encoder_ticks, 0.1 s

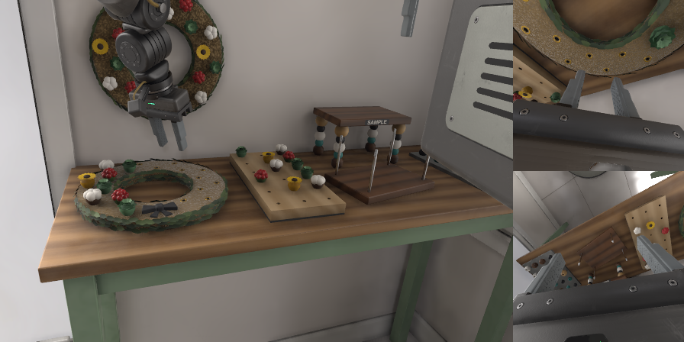R joints 144 -5 -131 104 -33 43 -159, 457 -14 334, 0 0 -100, 0 100 0, 110. L joints 96 48 -120 76 -45 9 93, 644 428 86, 30 -16 -94, 49 87 0, 41. Torso joints 743. Camera -120 323 328, 92 -10 -37, -8 -100 5
3690,1994,555,3229,1676,2538,236,110,3142,2596,677,2911,1532,2155,3108,41,743

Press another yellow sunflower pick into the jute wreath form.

3685,1992,554,3231,1677,2531,237,110,3117,2537,713,2927,1518,2099,3211,41,747
